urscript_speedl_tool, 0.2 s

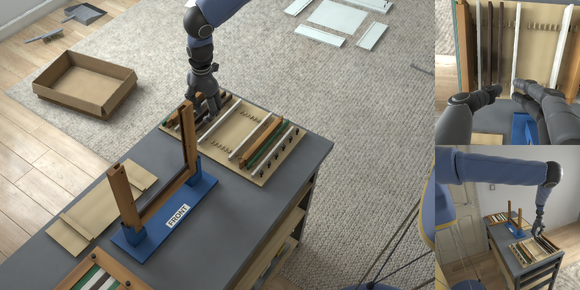R -70 1076 1057, 0 100 0, 80 0 -60, 18, tips 0 -21 176, 15 20 178, -15 20 178. Base. Camera 1189, -2 76 65, 100 2 0

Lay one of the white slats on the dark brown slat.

speedl(in_tool([0.210, 0.037, 0.056, 0.00, 0.00, 0.00]), a=5)
rq_move(225)
set_thumb([0.000, 0.000, 0.000])
set_index([0.000, 0.000, 0.000])
set_middle([0.000, 0.000, 0.000])
set_base([0.000, 0.000, 0.00])
